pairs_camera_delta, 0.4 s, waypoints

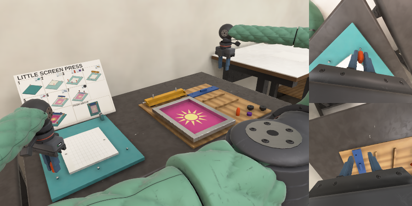R 421 -217 1355, 5 89 45, 53 35 -77, 44. L -340 217 750, 5 89 45, -94 -11 33, 17. Base. Camera 1322, -5 -89 -45

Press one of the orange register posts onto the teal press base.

R: position x=+0 y=+0 z=+0 rotation rx=-0.1 ry=+0.0 rz=+0.1 | L: position x=+0 y=-1 z=+1 rotation rx=+0.0 ry=+0.0 rz=+0.1 grip=-17 | base forward=+0 left=+0 turn_left=+0.0
